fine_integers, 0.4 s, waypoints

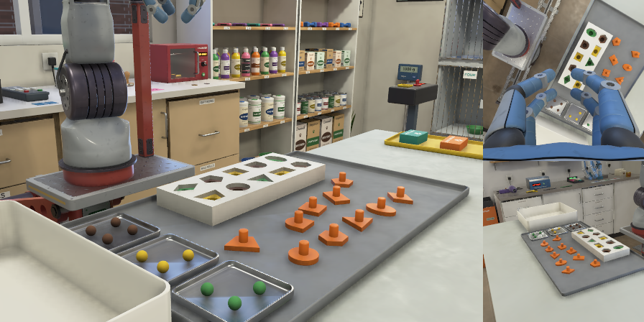R 629 -29 344, -16 31 -94, 87 48 1, 23, tips 18 -20 147, 18 20 147, -18 19 147, -18 -20 147. Base. Camera 1270 -583 318, -64 72 -27, 74 67 1
62908,-2925,34365,-14348,-24370,-2638,2328,1842,-1975,14662,1842,1953,14679,-1842,1930,14679,-1842,-1955,14680,0,0,0

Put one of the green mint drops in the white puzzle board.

73834,-10813,27998,-14354,-24363,-2636,2334,1842,-1975,14664,1842,1990,14702,-1842,1994,14703,-1842,-1989,14702,-1,-26,0
